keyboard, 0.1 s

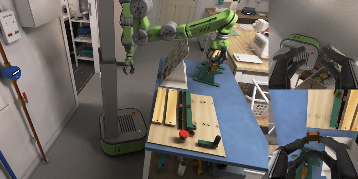R 488 472 987, 0 100 -1, -99 0 10, 21, tips 18 -18 145, 18 19 146, -18 4 140, -18 -5 140. L -30 970 1731, -1 98 -21, 91 10 40, 40, tips 18 28 147, 18 -27 147, -18 -27 147, -18 27 147. Base. Camera 1574, 2 56 83, 100 -3 0

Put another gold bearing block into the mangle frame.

R> d12 r6 w19 q4 x15
